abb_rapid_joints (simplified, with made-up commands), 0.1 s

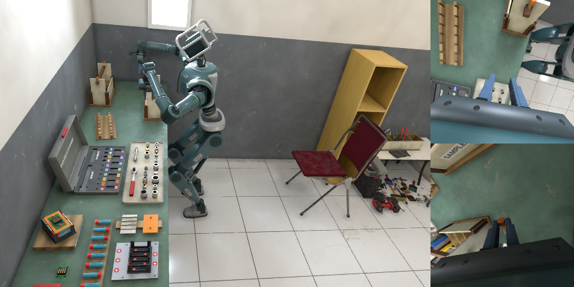R joints 94 82 -88 84 -68 92 8, 423 -461 158, 5 38 -92, -6 -92 -38, 14. L joints 88 59 -54 121 115 -106 -19, 341 205 274, 1 -26 -97, -100 -3 0, 30. Torso joints 337. Base. Camera 303 1942 1143, -18 -81 -56, -98 15 11
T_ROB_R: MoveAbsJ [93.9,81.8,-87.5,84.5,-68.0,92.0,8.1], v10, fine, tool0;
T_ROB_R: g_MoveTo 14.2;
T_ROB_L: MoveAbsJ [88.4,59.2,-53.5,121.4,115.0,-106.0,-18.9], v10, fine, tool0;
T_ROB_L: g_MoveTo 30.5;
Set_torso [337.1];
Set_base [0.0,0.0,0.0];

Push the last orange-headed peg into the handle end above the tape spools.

T_ROB_R: MoveAbsJ [94.3,85.0,-85.6,88.8,-64.2,90.8,1.8], v200, fine, tool0;
T_ROB_R: g_MoveTo 0.2;
Set_base [-0.1,0.2,0.0];
